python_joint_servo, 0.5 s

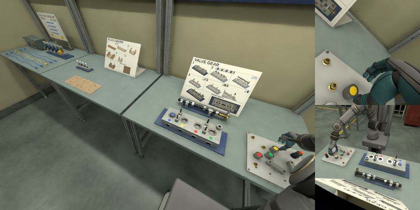R joints 13 22 -19 98 37 30 -45, 530 -205 66, 0 0 -100, 98 -18 0, 39, tips 13 14 104, 20 65 105, 6 65 105. Torso joints 452. Base. Camera 10 198 596, 61 35 -71, 49 -87 0
arm.servo_j([0.221, 0.386, -0.334, 1.707, 0.644, 0.525, -0.782])
arm.gripper.move(0.039)
arm.move_thumb(0.013, 0.014, 0.104)
arm.move_index(0.020, 0.065, 0.105)
arm.move_middle(0.006, 0.065, 0.105)
torso.move(0.452)
base.move(0.000, 0.000, 0.000)

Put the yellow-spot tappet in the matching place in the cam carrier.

arm.servo_j([0.278, 0.431, -0.264, 1.758, 0.734, 0.436, -0.890])
arm.gripper.move(0.028)
arm.move_thumb(0.013, 0.020, 0.104)
arm.move_index(0.020, 0.061, 0.105)
arm.move_middle(0.006, 0.060, 0.105)
